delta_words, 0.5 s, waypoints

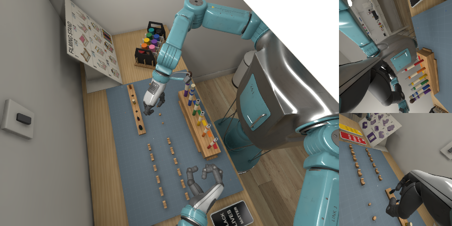R -55 582 311, 2 100 -6, -67 -3 -74, 13, tips 17 27 107, 17 66 107, 6 43 74. L 99 513 82, -17 31 94, -98 0 -17, 12, tips 17 -28 107, 18 -66 107, 6 -43 74. Base. Camera 717, 0 89 45, 100 0 0

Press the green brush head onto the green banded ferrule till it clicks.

R left 79 down 55 near 39 tipnear 2 tipright 2 open 1t500500500i500500500m500501499 L down 1 tipaway 0 close 1t500500499i500500500m500500500 B500500500
